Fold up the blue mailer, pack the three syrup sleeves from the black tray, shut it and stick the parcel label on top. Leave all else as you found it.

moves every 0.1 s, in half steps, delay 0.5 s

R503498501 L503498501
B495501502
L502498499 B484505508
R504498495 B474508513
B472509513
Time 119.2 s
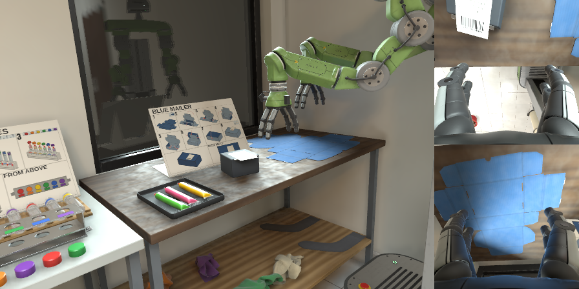C514 R607549630500600500419500441126t518426647i518574647m482574647r482426647e675501596 L554561542500600500581500559126t518574647i518426647m482426647r482574647e626514521

B482505508
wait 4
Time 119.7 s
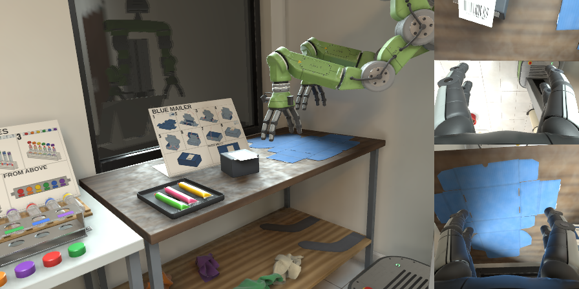C514 R607550622500600499421500439126t518426647i518574647m482574647r482426647e676501590 L556561533500600499579500561126t518574647i518426647m482426647r482574647e629514514

hold
hold
hold
hold
hold
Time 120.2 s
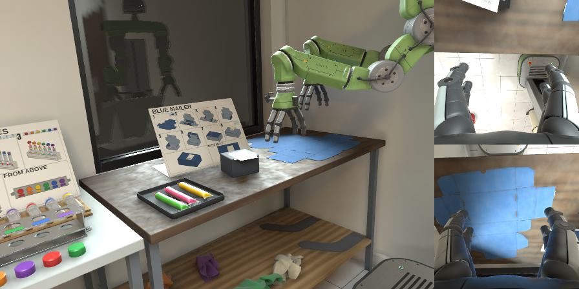C514 R607549618500600500421500438126t518426647i518574647m482574647r482426647e676501586 L557561529500600500579500562126t518574647i518426647m482426647r482574647e630514509

hold
hold
R503500498
hold
hold
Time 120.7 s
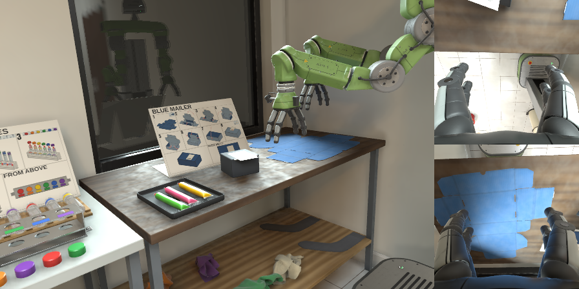C514 R608549616500600500422500438126t518426647i518574647m482574647r482426647e677501586 L558560527500600500579500562126t518574647i518426647m482426647r482574647e630514509

hold
hold
hold
hold
hold
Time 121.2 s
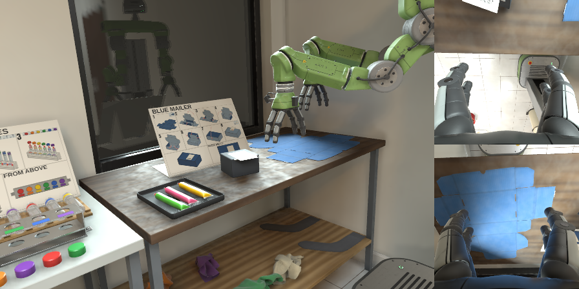C514 R608549617500600500421500438126t518426647i518574647m482574647r482426647e677501586 L557561528500600500579500562126t518574647i518426647m482426647r482574647e630514509

L503498498
hold
hold
hold
hold
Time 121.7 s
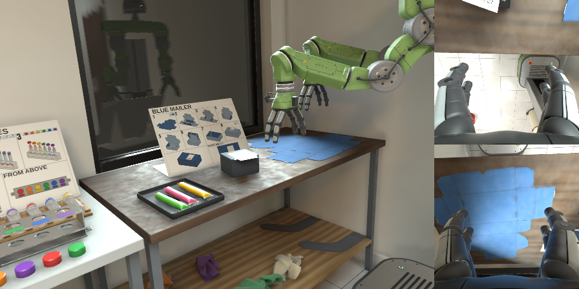C514 R607549617500600500421500438126t518426647i518574647m482574647r482426647e676501586 L557561528500600500579500562126t518574647i518426647m482426647r482574647e630514509

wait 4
R513500515508492502500t500504500i500496500m500496500r500504500 L504496514503516501500t500496500i500504500m500504500r500496500
R526504538519482505500t500509500i500491500m500491500r500509500 L503494533505534504500t500490500i500510500m500510500r500490500
R544514581533464502500t500512500i500488500m500488500r500511500 L502492552506550506500t500488500i500512500m500512500r500488500
R557522619546450496500t500510500i500489500m500489500r500511500 L500492564508560507500t500490500i500511500m500511500r500489500
R564520643554442490500t500507500i500489500m500489500r500511500 L498494577509568508500t500493500i500511500m500511500r500489500
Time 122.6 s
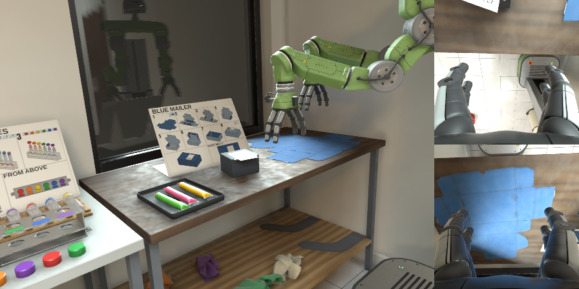C514 R608549617500600500421500438126t518426647i518574647m482574647r482426647e676501586 L557561528500600500579500562126t518574647i518426647m482426647r482574647e630514509

R564506650559438482500t500505500i500489500m500489500r500511500 L497494583509572508500t500494500i500511500m500511500r500489500
R557482650567436473500t500505500i500489500m500489500r500511500 L496492585509574511500t500495500i500511500m500511500r500489500
R547462646573436462500t500506500i500489500m500489500r500511500 L497492587509574511500t500494500i500511500m500511500r500489500
R533442633573438455500t500507500i500489496m500489496r500511496 L499492586507574512500t500493499i500511495m500511495r500489495
R524430618572440449500t500508500i500489491m500489491r500511492 L499490586508574514500t500492500i500511491m500511491r500489491
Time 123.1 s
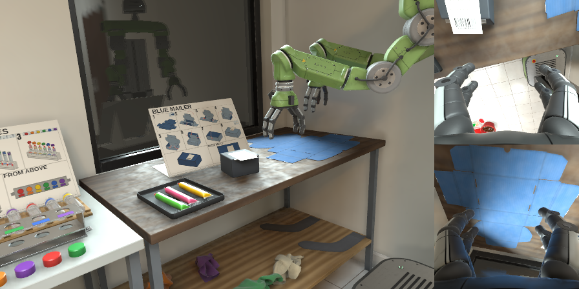C514 R615552633497598521438515423107t518438647i518562647m482562647r482438647e684506585 L557560537498600504594501533107t518562647i518438647m482438647r482562647e629515510

R512422601571442443500t500509500i500488486m500488486r500512486e512506497 L502490587508574514500t500491499i500512485m500512485r500488485e477510527
R502422584571442438500t500509496i500491487m500491487r500510487 L504490588508574514500t500491496i500508490m500508490r500492490
R491426565569444435500t500509492i500496493m500496493r500504493 L504488588507574517500t500491492i500504493m500504493r500496493
R484428548567446431500t500509489i500498496m500498496r500502496 L504488588507574517500t500491489i500502497m500502497r500498497
R469432527564448431500t500508489i500499499m500499499 L506490587507574517500t500493491
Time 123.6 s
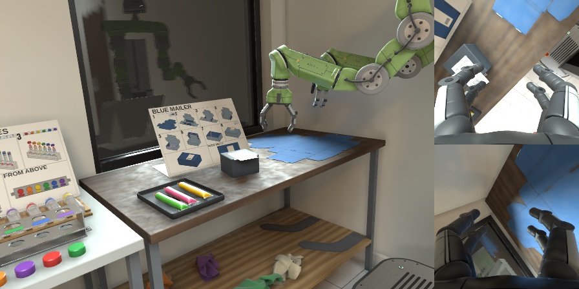C514 R628546672494572569496569427082t518447647i518545646m482545646r482455646e693511584 L556558560494599514594510468081t518552647i518455646m482455646r482545646e624516515

R455434510566450430500t500504494 L506490587507574517500t500497495
R438436489567450431500t500502496 L510490585507572519500t500498496
R427440470567450431500t500502497 L511490584505572520500t500497497
R420450454568450433500t500502501i500495498m500495498r500505498 L515490582504574519500t500497501i500506498m500506498r500494498
R419464440569450432500t500500501i500501500m500500499r500500501 L517490578504574519500t500501501i500500499m500500499r500500499
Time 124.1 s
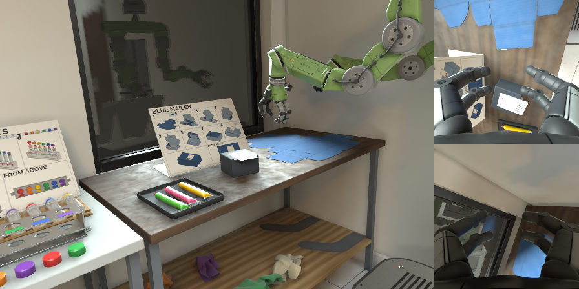C514 R627525694479529594563577491054t518462640i518532631m482532631r482468632e698513584 L556556584494597524552523418054t518537639i518468632m482468632r482532632e618517523

R420482430569452432500t500501498i500501500m500501500r500499500 L518490575504572519500t500500498i500499500m500499500r500501500
R426498425569452432500t500501497 L517492573503570521500
R435518420567452431500t500501498r500499500 L513490574506568522500
R445536421567452431500 L511490567506564522500
R461550437566452430500 L508492542506540515500
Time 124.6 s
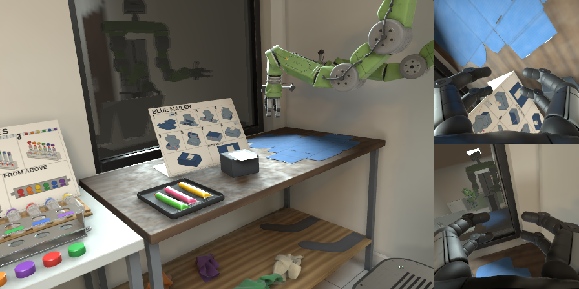C514 R609509690446498584583513554047t518468632i518530630m482530630r482469630e699511584 L558554607497595531486530406046t518532632i518469630m482469631r482531631e612514534

R477558460567454429500e486464527 L504496514
R498564492566454427500 L502498499e502500499
R515568519565456425500 Le500502500
R537576541560454424500 L501500497500500500500
R555574551555450424500
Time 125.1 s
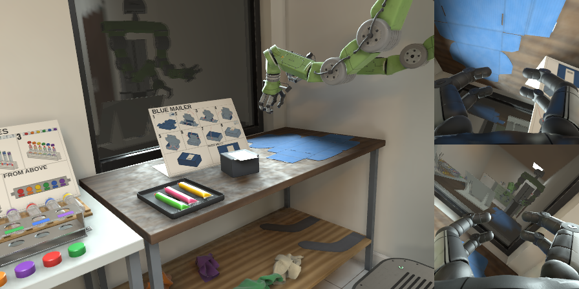C514 R590510670415500552539433563047t518469631i518531630m482531630r482469630e699501584 L562552627500594535429524434047t518532630i518469630m482469630r482531630e608509545

R578580552545444423500 L502500499
R594578547537440421500
R608564546532438424500e478476578 Le499496503
R616548549529436430500e481480576 Le499494503
R615530558527438438500e482474573 Le499494503
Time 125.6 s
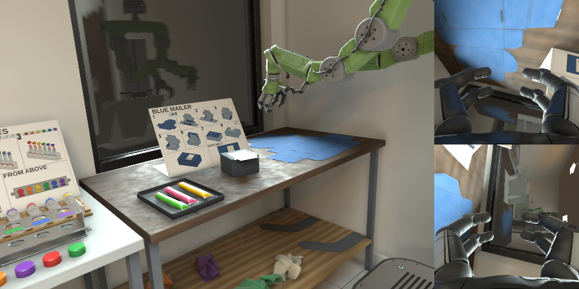C514 R590529669410537525465407512047t518469631i518531630m482531630r482469630e695494594 L562551629500593536424523439047t518532630i518469630m482469630r482531630e608509546

R601516562526444448500
R561506541516466468500
R521500513
R501498497502498496500
R496498493502500499500
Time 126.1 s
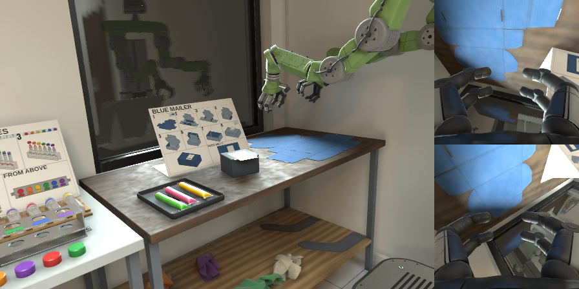C514 R616549682443582505426452453047t518469631i518531630m482531630r482469630e690488612 L562551629500593536424523439047t518532630i518469630m482469630r482531630e608508546

hold
hold
R501498497
hold
L502498496
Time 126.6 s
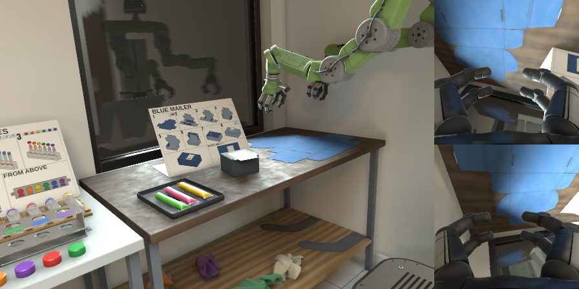C514 R630551692464593503433476429047t518469631i518531630m482531630r482469630e689484621 L562551629500593536424523439047t518532630i518469630m482469630r482531630e608508546

hold
hold
hold
Re497512506 Le498506504
R502508499e498522504 L501506497e496514505
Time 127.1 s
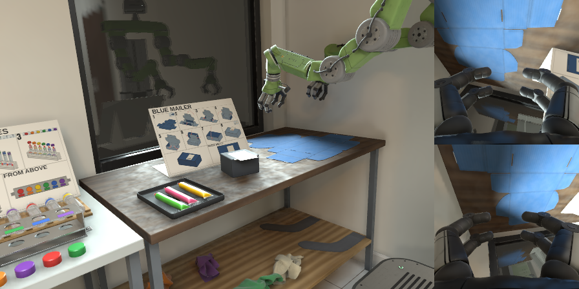C514 R630551691464593503433477429047t518469631i518531630m482531630r482469630e688484621 L562551629500593536424523439047t518532630i518469630m482469630r482531630e608508546

R501524497e498534504 L501522497e498526504
R501540497e498542504 L501540497e498540504
R501550497e498548504 L502552499e498548504
R501556497e498552504 L502556499e499548503
R501552497e498548504 L501554497e498546501
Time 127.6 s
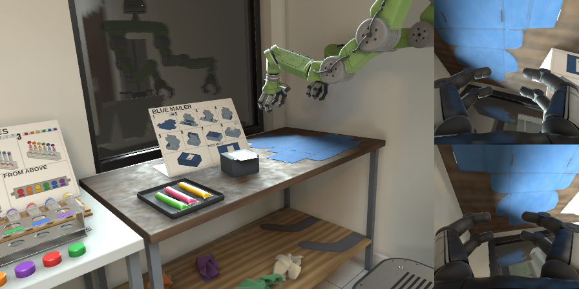C514 R630551691464593503433477429047t518469631i518531630m482531630r482469630e688484621 L562551629500593536424523439047t518532630i518469630m482469630r482531630e608509546

R501544497e498544504 L501546497e498544501
R501540497e498542504 L501542497e498544504
R501534497e498542504 L501532497e496542505
R501520497e498528504 L501518497e496528505
R502504499
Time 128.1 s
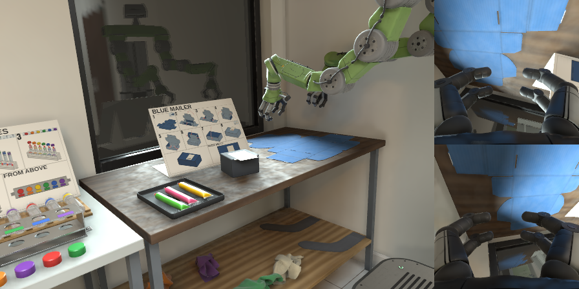C514 R630563691464593503433477429047t518469631i518531630m482531630r482469630e688496621 L562562629500593536424523439047t518532630i518469630m482469630r482531630e609519546

hold
hold
hold
R501504497 L502506499
R499532498 L500532500501500502500
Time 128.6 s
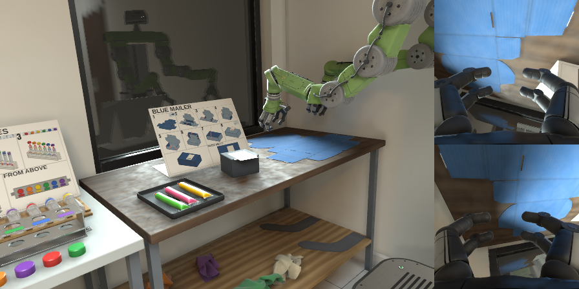C514 R630573691464593503433477429047t518469631i518531630m482531630r482469630e688507620 L562572629500593536424523439047t518532630i518469630m482469630r482531630e608530546

R498562497501500502500 L498562501
R498580497504500502500 L496580500502500503500
R499580498504502502500 L496582500
R499580498504502502500 L497582499504500502500
R499574498 L499578498504500502500
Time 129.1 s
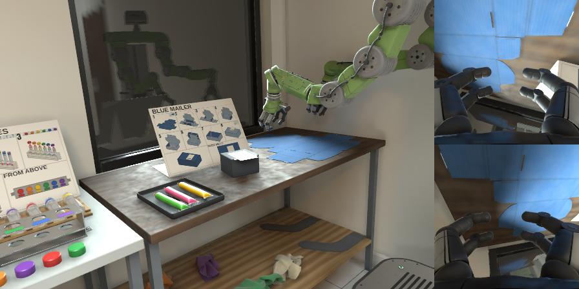C514 R630573691464593503433477429047t518469631i518531630m482531630r482469630e688507621 L562573629500593536424523439047t518532630i518469630m482469630r482531630e608530546

R500560496 L499562498
R500542493 L503544498
R500522477 L522522494
R504508459 L541508490t500500501
R507506452496500498500 L537508481495502496500t500500502
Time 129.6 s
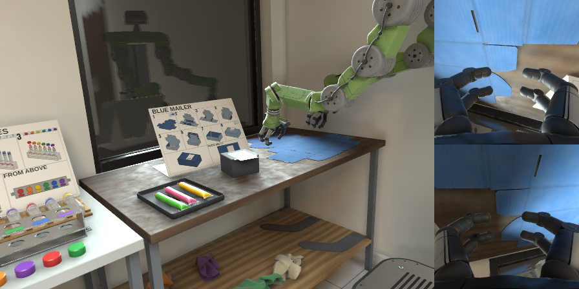C514 R629592691463593505433477429047t518469631i518531630m482531630r482469630e688513622 L561592629498593537424523440047t518532630i518469630m482469630r482531630e609533544

R510508453489500493500 L521508469490502490500
R513508439479502484500 L513510446483502482500
R518510416474504478500t500499502 L514512425477502476500t500502502
R524510401473504477500 L518512411473502474500t500503503
R525510395474504478500 L518510404474502476500t500504503
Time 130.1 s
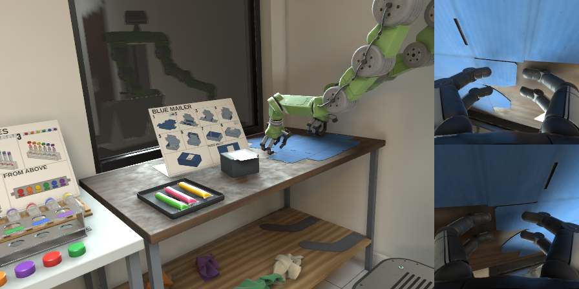C514 R629601688463593506433478429046t518469630i518531630m482531630r482469630e688517620 L564601629497592538423522440046t518531629i518469630m482469630r482531630e612535543

R525508395481504488500 L520510403484504484500
R522506395 L518508404t500505502
R517506393495502499500 L513506402498504497500
R508506394497504499500 L504506403t500505502
R495504396t500498502 L489506405499504498500
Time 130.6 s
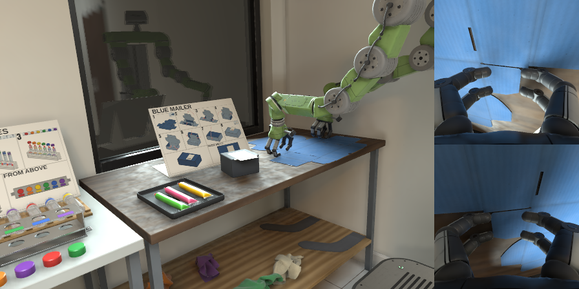C514 R633602671476597492428477434046t518469630i518531630m482531630r482469630e687517613 L569602615511597523425523438044t518529630i518469630m482469630r482531630e611535541

R486504404497504502500 L478506411t500505502
R484504428 L482506432
R489506453 L489506458
R497506474 L496506477t501505502
Lr500500501
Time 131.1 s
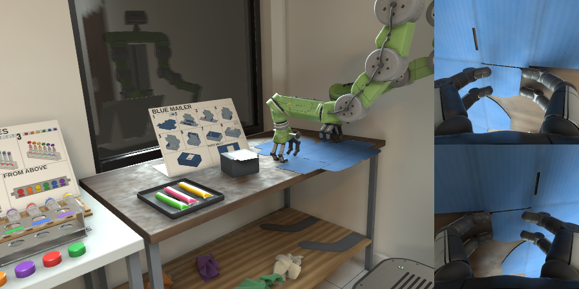C514 R637603645482597486425477438046t518469630i518531630m482531630r482469630e694521595 L572602591518597515425523438046t518530630i518469630m482469630r482531630e616541528

hold
Rt500500501 L502506496501502497500
hold
Lr500501501
hold
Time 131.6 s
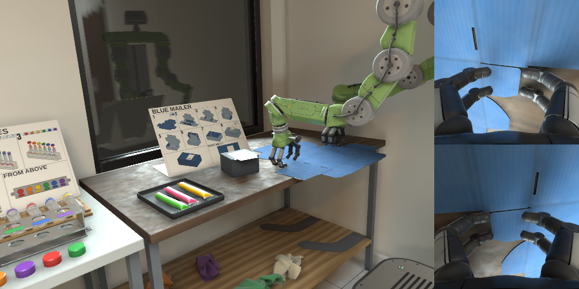C514 R635602630481597486424477439047t518468631i518531630m482531630r482469630e698522586 L568603577518597515424523439046t518531630i518469630m482469630r482531630e618542522

R500504496 Lt500505503
R496504498t501500502 L502506503
R493504500498502501500 L504504511t499505503
R490504499 L505504513
R491502496 L506504510502502499500r500501500
R493496495 L506500506t499501501r500499500
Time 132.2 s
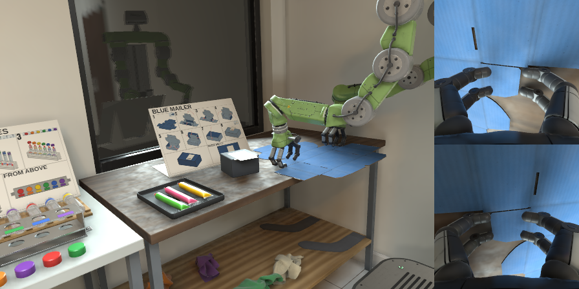C514 R635603630481597485424476439047t518468630i518531630m482531630r482469630e698522586 L568602577518597515424523440047t519531630i518469630m482469630r482531630e618542522

R494490494t500502501 L506492503
R495480496495500507500 L505482501507500492500t500498500r500496499
R498470497490500515500t499504499 L505472501513500486500i500501500m500501500r500496500
R497462495485500522500t499505498r500504499 L505464501516500479500t501492498i500505499m500505499r500491498
R496460493480500525500t499506498 L509462504520500475500t501491498i500506499m500506499r500490498
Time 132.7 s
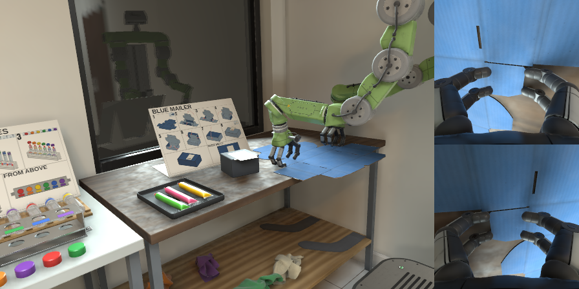C514 R633602630482597485424477440049t519467631i518531630m482531630r482468631e697522587 L568602579518597514424523440051t518535632i518469630m482469630r482534631e617542523

R492460491479500528500i500497499m500497499r500505499 L511462507522500474500
R487462489478500529500t500507498i500494498m500494498r500508498 L517464509522502471500e478494499
R483466487478500529500r500507499 L521468513522502471500e478496499
R482472485477500527500m500496499r500506499 L522474515522500471500t500495499r500494499e483496498
R480476482480500525500t500504500i500497500m500497500r500504500 L526478517519500473500t500499500i500499500m500499500r500498500e487496498
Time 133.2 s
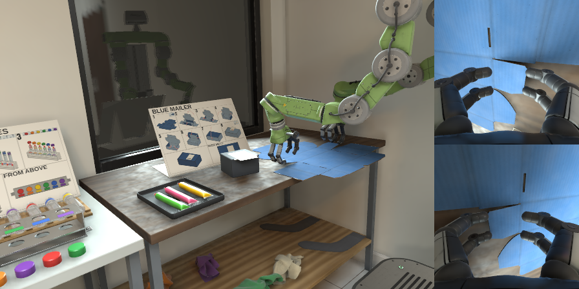C514 R633596629472593478427464442051t519465632i518531630m482531630r482466631e699521586 L569596579528593522427536442049t518536632i518471630m482471630r482536632e616541522

R477478481482500522500t500501501i500500501m500500501r500500501 L527482519516500477500i500498500m500498500r500501501
R473484477487500514500t500499501i500502501m500502501r500498501 L531486521512500484500t500503502i500497501m500497501r500503502
R468492472492500509500i500503501m500503501r500496501 L537494525507502492500r500504502
R465502467t500497502i500503501m500503501 L542504529i500498500m500498500
R462512466i500503501m500503501r500495502 L545514530t500504502i500498500m500498500
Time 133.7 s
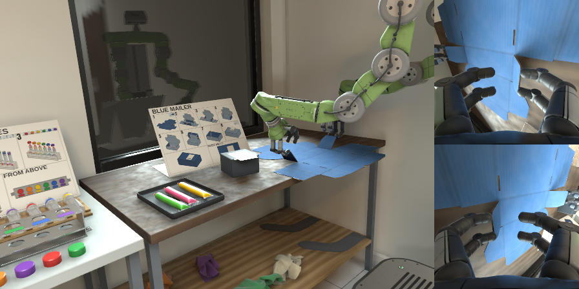C514 R629586627452579462438438451038t518471629i518526629m482526629r482475629e702519589 L572586582548579539438562451037t519527629i518474630m482474630r482526628e610539522

R460516467r500496502 L541516532502500499500t500502501i500497500m500497500r500505502
R466520469t500498501i500503501m500503501r500496502 L538520526r500504502
R472528472t500497501r500497501 L534528522r500504502
R475532477i500502500m500502500 L530534520
R480536482t500499500 L523536516
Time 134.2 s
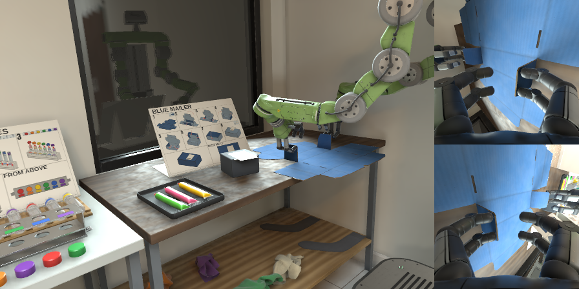C514 R621584620445571456444430456040t518471630i518528630m482528630r482473629e701520588 L581584589555572543444570456042t519529630i518471630m482471630r482528629e612539522

R486532487 L518532511
R492522493 L510520506r500501500
R498504497 L505504501r500499499
R507480500 L500480496t500502500
R515454510500500500500 L490454490
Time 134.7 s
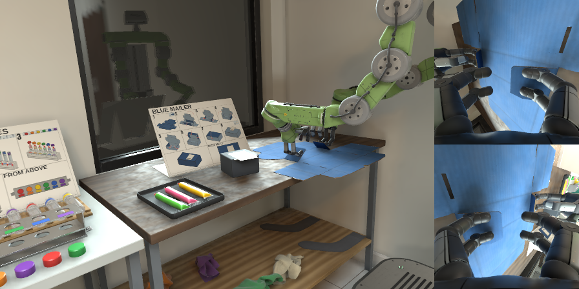C514 R612591613445571456444429456046t518468631i518531631m482531631r482469631e698522588 L589591595556571543444570456046t519531631i518469630m482469630r482532631e616541523

R525434520506500494500 L476434482497500506500r500499500
R537430525513500486500 L468430472489500513500
R545430530517500478500 L459430466483500522500
R544440532516500477500 L458440464482500524500
R529462522512500484500 L473462477488500516500t500499500
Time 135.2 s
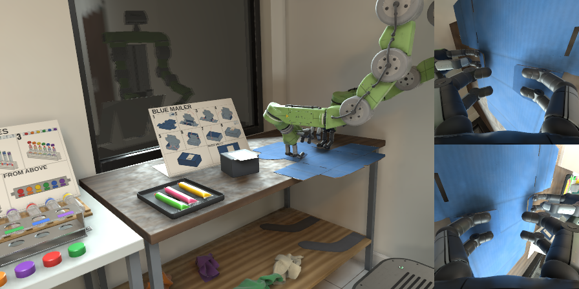C514 R612592613445571456444430456047t518469631i518531631m482531631r482469631e697523588 L590592596555572543444570456046t519531630i518469630m482469630r482532631e617542523

L489486493494500506500
hold
hold
hold
R503498498
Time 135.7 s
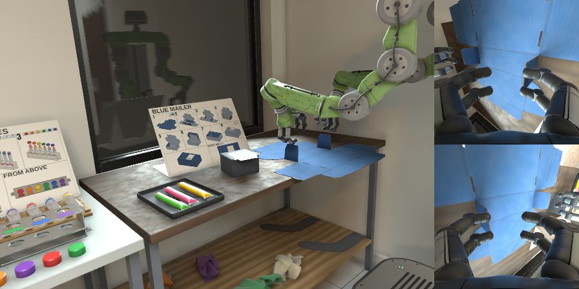C514 R621576620456583466435444449047t518468631i518531631m482531631r482469631e700516585 L580576588543583535434555449047t519532630i518469630m482469630r482531631e615538523

L505498497
R505498497 L505498497
hold
hold
hold
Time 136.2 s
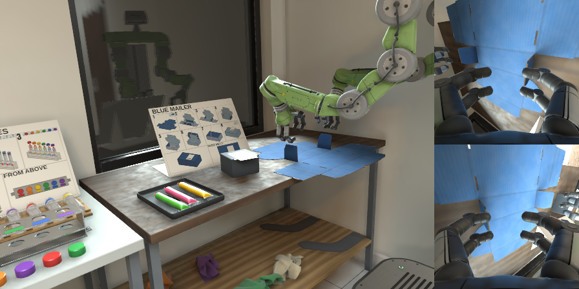C514 R622575621457584466434445448047t518468631i518531631m482531631r482469631e700515585 L579575588542584534434554448046t519531630i518469630m482469630r482531631e615537523

R514496540509500488500t500497504i500505506m500505506r500495506e484500521 L535500524502532515500e498498501
R527496583520500475500t500493510i500507512m500507512r500493512 L567502551502562531500
R532496607526500469500t500485515i500515515m500515515r500486515 L584502565502576540500
R534498607525500467500t500483512i500514510m500514510r500485510 L584502565502576540500
R534496607525500467500t500482506i500519505m500519505r500481505 L586504561502576540500
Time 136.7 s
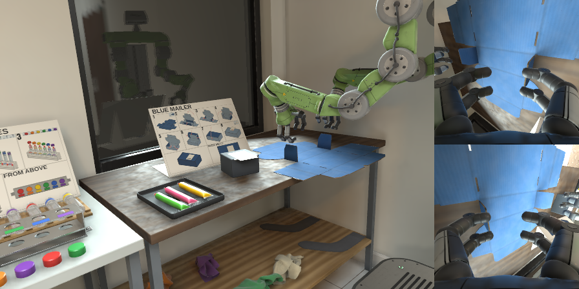C514 R622575621457584466434445448047t518468631i518531631m482531631r482469631e701515585 L580575588542584534434554448046t519531630i518469630m482469630r482531631e615537523

R532496604526500469500t500483501i500519501m500519501r500481501 L583502560504574539500
R531496602528500468500t500481499i500520500m500520500r500481500 L585502559503574537500
R530496596526502469500t500483500i500517500m500517500r500483500 L585502559503576537500
R520498562517502481500t500489500 L585504559503576537500
Rt500494500r500495500 L578504554505570536500
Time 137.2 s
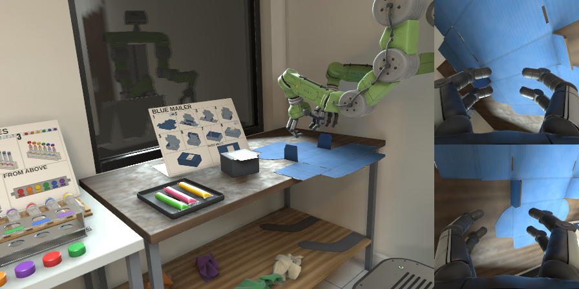C514 R629575643478596482425471441080t518452647i518548646m482548646r482452646e694512594 L597577601529595514405530495046t519531630i518469630m482469630r482531631e620537530

R504498500503500498500 L551500533504544523500
Rt500500499 L519498510502518508500
Rt500501500
hold
L498500497500498500500
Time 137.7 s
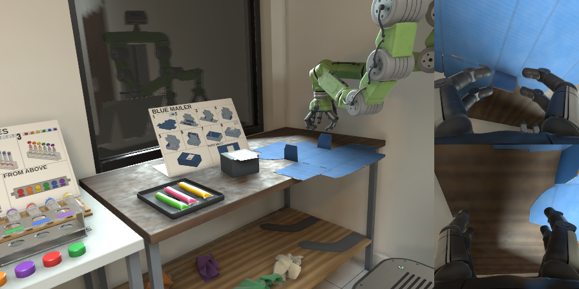C514 R636575666500600499421499439126t518427647i518574647m482574647r482426647e685508606 L618578617501600505419497559046t519531630i518469630m482469630r482531631e631538540

hold
R499500498
R499500498
R499500498
hold
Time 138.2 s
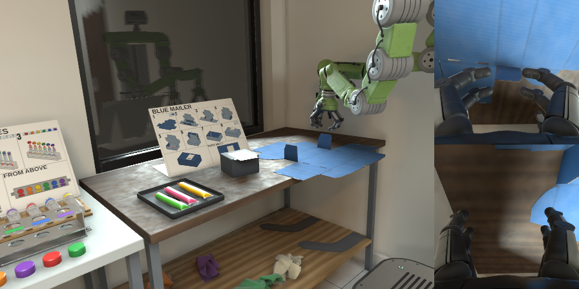C514 R636574666500600500421500439126t518426647i518574647m482574647r482426647e685508606 L622578620495600507429491570046t519531630i518469630m482469630r482531631e634538542

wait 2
B498502500
B491508500
B482517500
B473527500
B465535501
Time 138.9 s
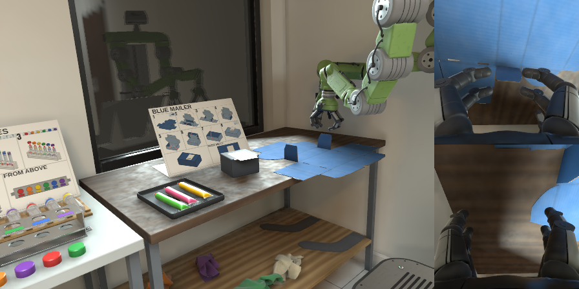C514 R636575666500600500421500439126t518426647i518574647m482574647r482426647e685509606 L622578620494600507428491569046t519531630i518469630m482469630r482531631e634538542

B459541501
B455545500
L500498500 B454546500
B454545500
B456543501
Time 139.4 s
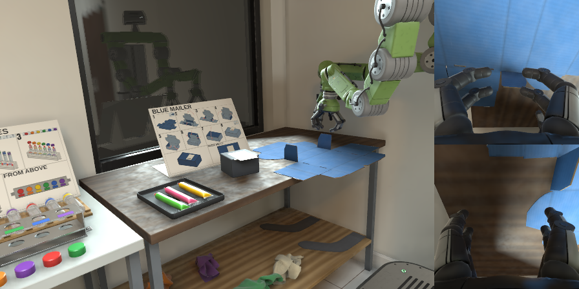C514 R636576658500600499421500439126t518426647i518574647m482574647r482426647e684509597 L621579612494600506428492569046t519531630i518469630m482469630r482531631e633539533

B460539500
B466533500
B474525500
B483517501
hold
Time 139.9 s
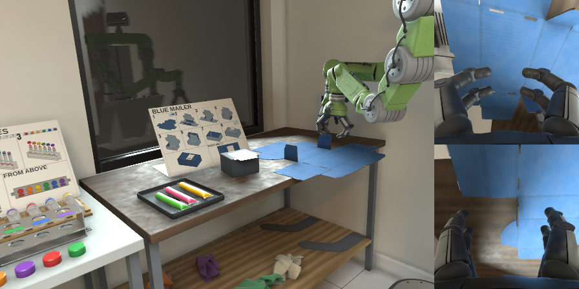C514 R631575624500600500421500438126t518426647i518574647m482574647r482426647e680509565 L617578578494600507428491569046t519531630i518469630m482469630r482531631e630538501

hold
hold
hold
hold
hold
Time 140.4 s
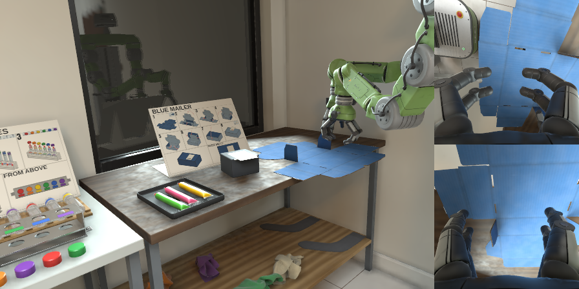C514 R628574601500600501421501438126t518426647i518574647m482574647r482426647e677508542 L614578555494600507428491569046t519531630i518469630m482469630r482531631e627538479

hold
hold
hold
hold
hold
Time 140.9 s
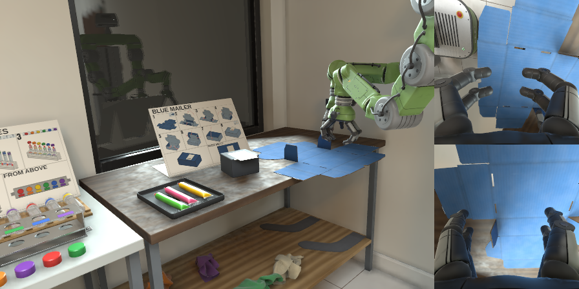C514 R629575603500600500421500438126t518426647i518574647m482574647r482426647e678509542 L614578557494600506428492569046t519531630i518469630m482469630r482531631e627538478

R499538498 L518524483505506504500
R497578502 L533550469507510508500
R495600503 L541566463508514509500
R494594506 L541564467509514508500
R498578501 L538566469510512510500
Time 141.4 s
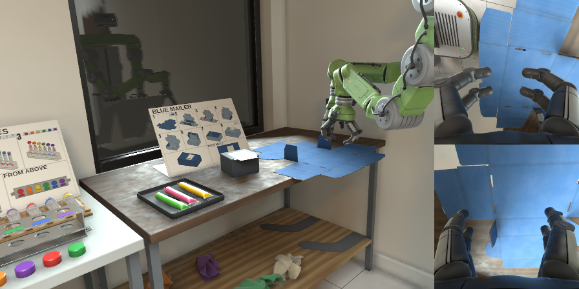C514 R629575602500600500421500438126t518426647i518574647m482574647r482426647e677509542 L614578556494600506428491569046t519531630i518469630m482469630r482531631e627538478

R503558498 L532564472513510511500
R508544493 L521558481518506515500
R509536492 L510548490522502518500
R510540490 L499538498522500518500
R512544489r500501500 L493530508520500514500
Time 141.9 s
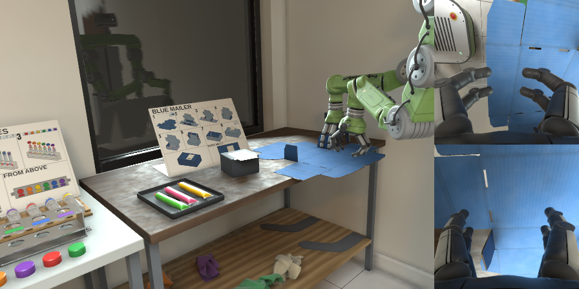C514 R628593603501600499421500438126t518426647i518574647m482574647r482426647e675514545 L622590550489599512435484574046t519531630i518469630m482469630r482531631e631544467

L489518518
Ri500498501 L484506521504500502500
L479496528
R512544489m500498500 L480492530499500498500
Ri500497501 L483484523490500490500
